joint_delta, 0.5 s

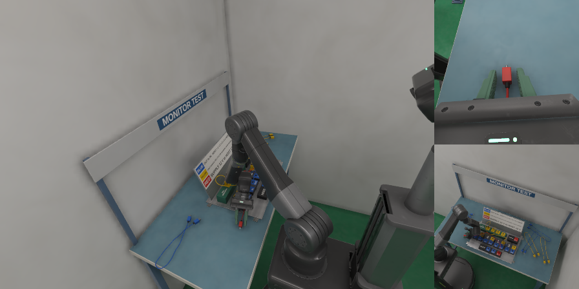R joints 29 56 98 36 61 23, 365 -101 21, -12 65 -75, 98 17 -1, 35. Torso joints 509. Base. Camera 67 501 920, 44 -73 -52, -89 -45 -13

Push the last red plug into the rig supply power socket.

R500500500500500500465 B500500500
